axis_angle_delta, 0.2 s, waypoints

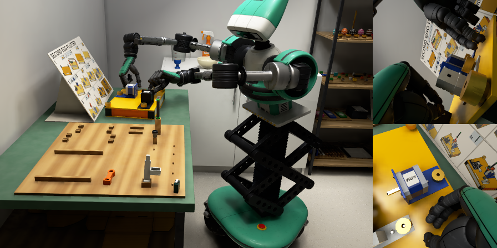R 583 -255 916, -43 30 -85, 90 15 -40, 12, tips 15 33 124, 24 61 125, 6 61 126, -10 40 66, -21 39 59. L 553 -136 928, 76 36 -54, -65 39 -65, 0, tips 15 -41 125, 16 -53 126, 6 -43 74, -10 -40 66, -21 -39 60. Base. Camera 1040 1250 1378, -40 -83 -38, -91 42 3

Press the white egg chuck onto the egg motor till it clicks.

right position: 0.1 0.0 -0.7; rotation: 0.05 0.98 0.19 0.6; gripper: 2.1; thumb: 0.0 0.0 0.0; index: 0.0 0.0 0.0; middle: 0.1 1.7 0.5; ring: 0.0 0.0 0.0; little: 0.0 0.0 0.0
left position: 0.3 0.2 -0.1; rotation: 0.13 0.99 0.05 0.1; gripper: 0.0; thumb: 0.1 -1.0 -0.4; index: 0.2 1.1 -0.4; middle: 0.0 0.0 -0.3; ring: 0.0 0.0 -0.3; little: 0.0 0.0 -0.3
base: 0.0 0.0 0.0
